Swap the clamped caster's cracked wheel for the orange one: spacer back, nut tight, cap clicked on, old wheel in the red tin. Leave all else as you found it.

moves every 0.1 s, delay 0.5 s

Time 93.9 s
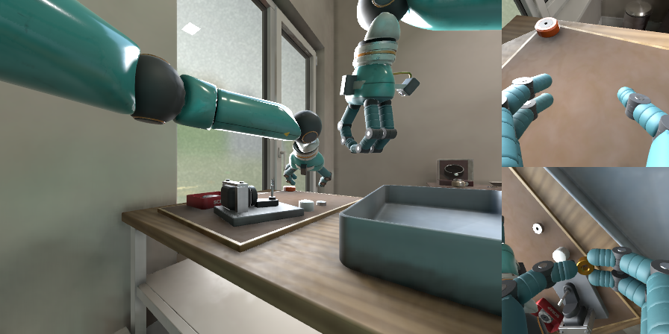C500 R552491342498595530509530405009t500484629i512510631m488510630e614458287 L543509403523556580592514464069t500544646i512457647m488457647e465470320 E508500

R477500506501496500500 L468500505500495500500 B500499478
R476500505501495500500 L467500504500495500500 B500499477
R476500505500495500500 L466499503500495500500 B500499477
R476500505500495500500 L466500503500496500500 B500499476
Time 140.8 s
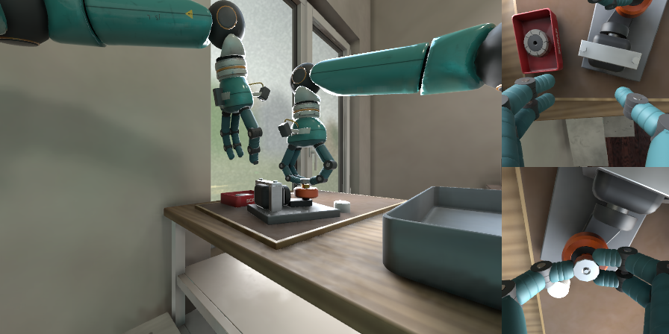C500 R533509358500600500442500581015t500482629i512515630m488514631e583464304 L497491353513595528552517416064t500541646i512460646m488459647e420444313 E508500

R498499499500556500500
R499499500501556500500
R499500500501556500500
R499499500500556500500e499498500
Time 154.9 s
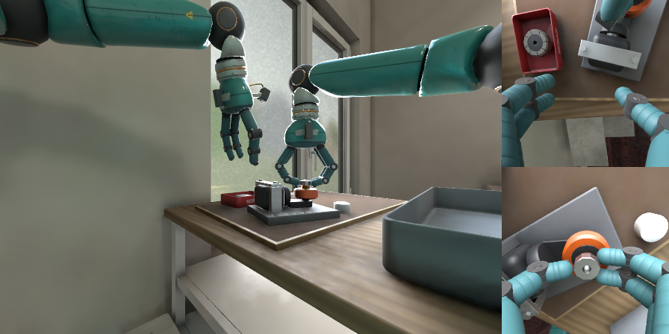C500 R533510357500600500600500491024t500478629i512519631m488519631e583465304 L497492353513595528552517416064t500541646i512460646m488459647e420444313 E508500

R500500500500466500500t500502500i500499500m500499500
R500500499500453500500t500505501i500495500m500495500
R500500499500450500500t500504500m500495500
R500500500499462500500t500504500i500495500m500495500
R500500500499483500500i500495500m500495500
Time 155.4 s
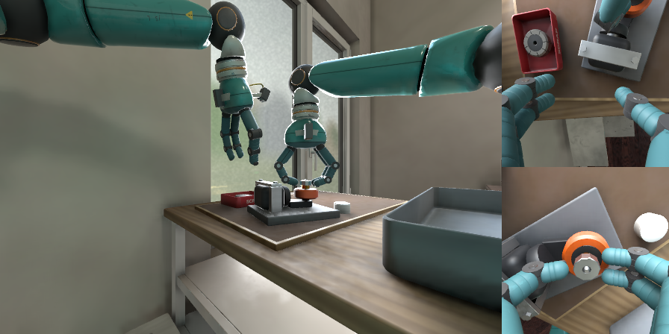C500 R533510357500600500600500491031t500475629i512523631m488523631e583465304 L497492353513595528552517416064t500541646i512460646m488459647e420444313 E508500

R500500500500496500500t500502500i500495500m500495500
Rt500503500i500500499m500499500
Rt500503498i500496498m500496498
Rt500510493i500490494m500490494
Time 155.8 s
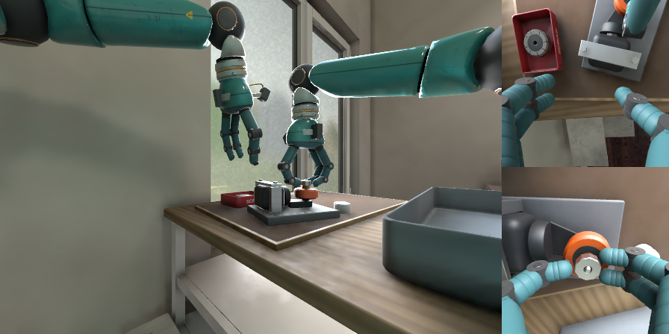C500 R533510357500600500587500550023t500480630i512520631m488520631e583466304 L497492353513595528552517416064t500541646i512460646m488459647e420444313 E508500

R499500500500504500500t500516489i500484492m500485491
R499500500500510500500t500512493i500488495m500488494
R499499500500515500500t500513493i500487495m500487494e501496499
R499499500500516500500t500515491i500486493m500486493
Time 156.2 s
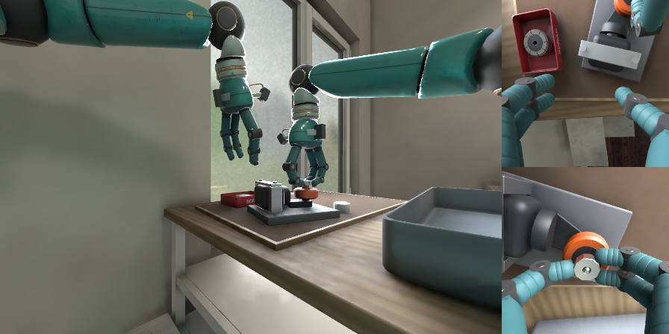C500 R533510357500600500578500563018t500482630i512517631m488516631e583466304 L497492353513595528552517416064t500541646i512460646m488459647e420444313 E508500

R500499500500516500500t500517489i500484491m500484491
R500499499500516500500t500518488i500484491m500483490
R500499499500516500500
R500499499500516500500
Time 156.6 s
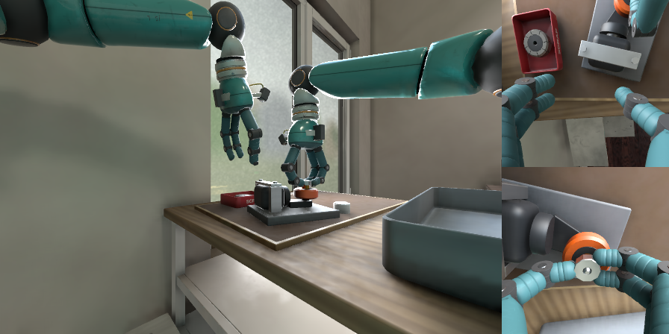C500 R533510357500600500584500555014t500483628i512515630m488515630e583466304 L497492353513595528552517416064t500541646i512460646m488459647e420444313 E508500

R500499499500516500500
R500499499500516500500
R500499498500512500500
hold
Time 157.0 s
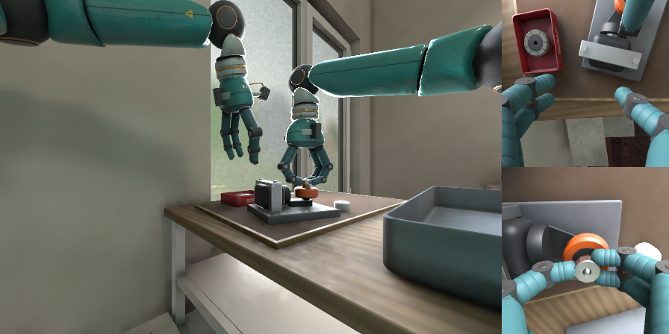C500 R533509358500600500594500534013t500484628i512514630m488515630e583465304 L497491353513595528552517416064t500541646i512460646m488459647e420444313 E508500

hold
R500499499500500500500
hold
hold
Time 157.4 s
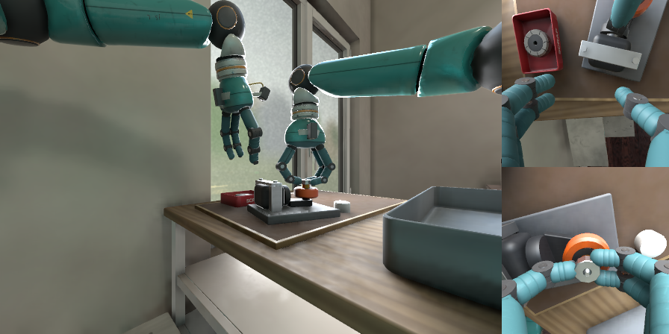C500 R533509358500600500599500513013t500484628i512513630m488515630e582465304 L497491353513595528552517416064t500541646i512460646m488459647e420444313 E508500

hold
hold
R500500500500500500500
Ri500487492m500482490
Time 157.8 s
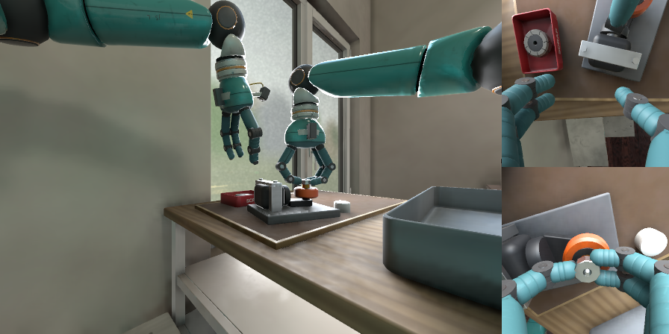C500 R533509358500600500599500512013t500484628i512512629m488515630e582465304 L497491353513595528552517416064t500541646i512460646m488459647e420444313 E508500

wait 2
Rt500512493i500491495m500488494
Rt500503499i500498499m500497499
Rt500499500i500501500m500501500
Rt500498500i500502500m500501500
R500500499t500497500i500503500m500502500
Rt500495500i500507500m500504500
Rt500492500i500511500m500508500
Rt500494500i500510500m500506499
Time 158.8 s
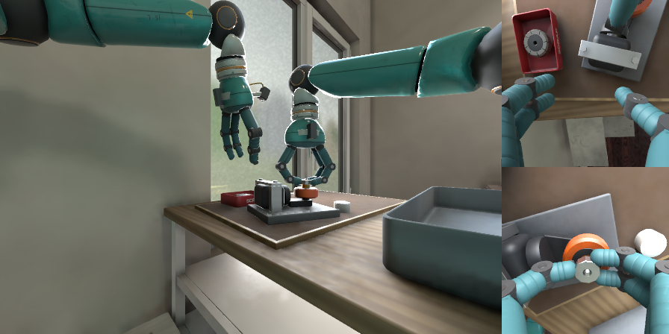C500 R533509358500600500599500513015t500483629i512513630m488516631e582465304 L497491353513595528552517416064t500541646i512460646m488459647e420444313 E508500

Rt500497501i500505501m500503500
Rm500501500
R500497500500501500500i500499500
R500490499500503500500i500499500
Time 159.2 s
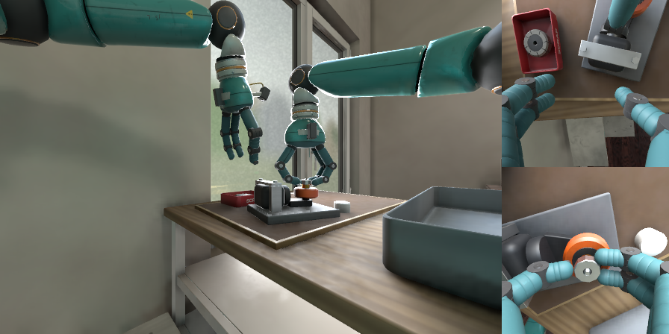C500 R533509358500600500599500513024t500479629i512518630m488520631e582465304 L497491353513595528552517416064t500541646i512460646m488459647e420444313 E508500

R502482499500498500500t500495500i500505500m500505500
R509480500500484500500t500494500i500506500m500506500
R518482502500471500500
R532490503500462500500
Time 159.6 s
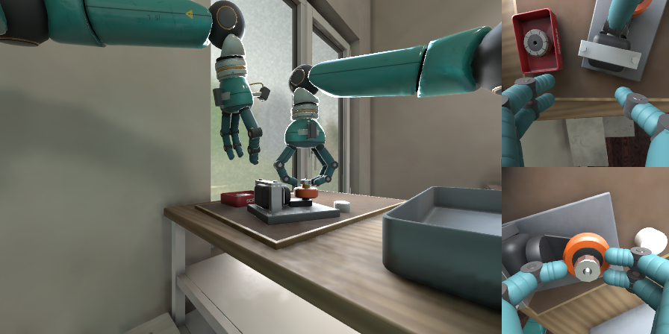C500 R533509358500600500599500512034t500474630i512525631m488524630e582465304 L497491353513595528552517416064t500541646i512460646m488459647e420444313 E508500

R540499504500457500500
R539506504500455500500e524501491
R531511503500456500500
R520519501500460500500
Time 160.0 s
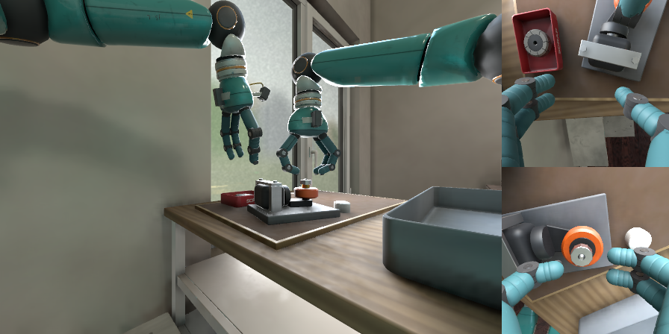C500 R536502358500600500596500526042t500470630i512529631m488529631e583462304 L497491353513595528552517416064t500541646i512460646m488459647e420444313 E508500

R510525501499466500500
R503522501499474500500
R500516500500482500500
R500509500
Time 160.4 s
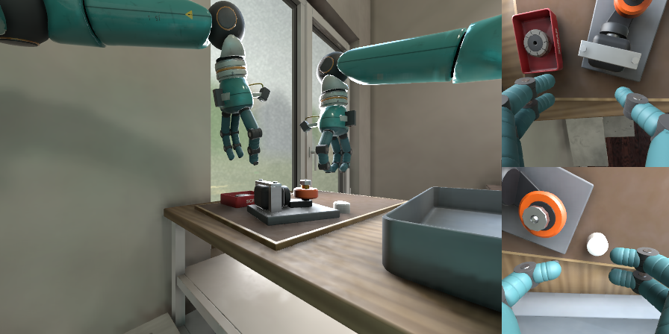C500 R551503359500600500562500578046t500468630i512531631m488530631e592462300 L497492353513595528552517416064t500541646i512460646m488459647e420444313 E508500

R500502500500498500500
hold
hold
R499507501
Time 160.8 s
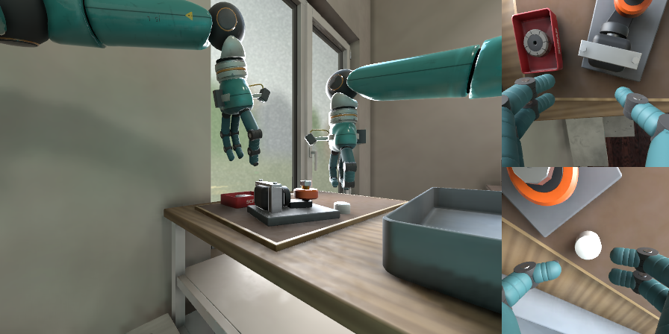C500 R555512360500600499521501598046t500468630i512531631m488530631e596467299 L497492353513595528552517416064t500541646i512460646m488459647e420444313 E508500

R499514502
R500519502
R500520502t500502500i500496500m500496500
R499517501t500503500i500495500m500495500
R499512500t500505500i500495500m500495500
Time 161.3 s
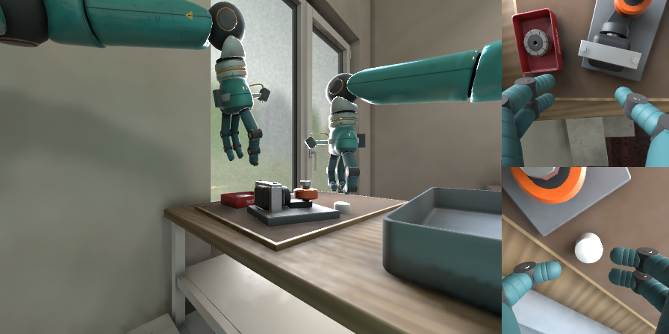C500 R555513360500600500516500599046t500468630i512531631m488530631e596468299 L497492353513595528552517416064t500541646i512460646m488459647e420444313 E508500

R500506500t500506500i500495500m500495500
Ri500495500m500495500
R500500500t500503500i500495500m500495500
Rt500502500i500495500m500495500
